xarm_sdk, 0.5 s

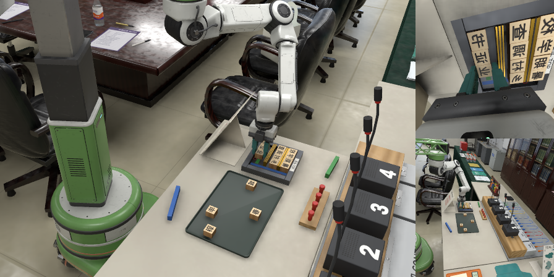R 615 -65 38, -1 0 -100, 92 -40 -1, 33. Base. Camera 429 -1313 1042, -1 80 -61, 100 3 3
arm.set_servo_cartesian([615.4, -64.6, 38.5, -179.5, 0.0, 66.6])
arm.set_gripper_position(297)
base.move(0.0, 0.0, 0.0)

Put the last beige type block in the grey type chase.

arm.set_servo_cartesian([581.8, -134.3, 92.4, -179.6, 0.0, 66.2])
arm.set_gripper_position(352)
